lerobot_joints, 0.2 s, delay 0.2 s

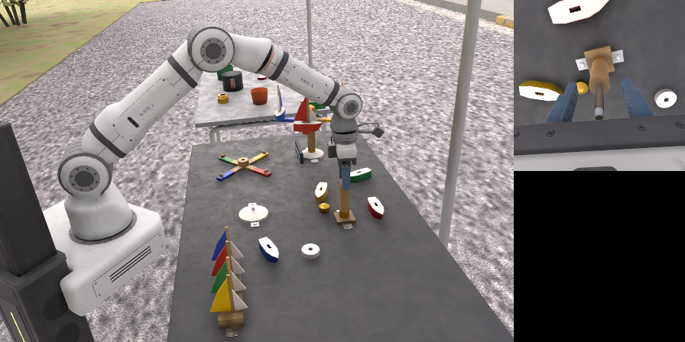R joints 43 48 77 0 54 -164, 535 -441 132, 0 0 -100, -86 -50 -1, 56. Torso joints 533. Base. Camera -477 -873 737, 72 52 -46, 55 -83 -9
{"j1.pos": 43.0, "j2.pos": 48.5, "j3.pos": 77.0, "j4.pos": 0.5, "j5.pos": 54.5, "j6.pos": -163.6, "grip.pos": 51, "t1.pos": 533.1, "forward.pos": 0.0, "left.pos": 0.0, "turn_left.pos": 0.0}

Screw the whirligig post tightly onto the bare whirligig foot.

{"j1.pos": 43.0, "j2.pos": 49.9, "j3.pos": 77.5, "j4.pos": 0.4, "j5.pos": 52.4, "j6.pos": -163.6, "grip.pos": 6, "t1.pos": 533.2, "forward.pos": 0.1, "left.pos": 0.0, "turn_left.pos": 0.0}
